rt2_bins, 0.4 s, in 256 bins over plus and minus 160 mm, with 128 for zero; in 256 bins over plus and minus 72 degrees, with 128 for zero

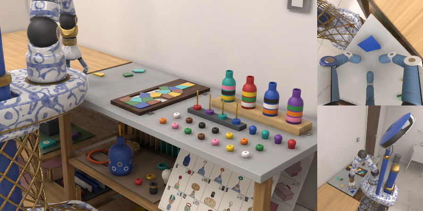R 290 193 30, 0 0 -100, 98 19 0, 45, tips 0 -31 132, 26 15 133, -26 15 132. Base. Camera -849 -1551 708, 64 68 -36, 73 -69 0

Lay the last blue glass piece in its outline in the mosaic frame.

0 114 148 126 128 128 120 174 128 128 128 128 128 128 128 128 128 128 128 128
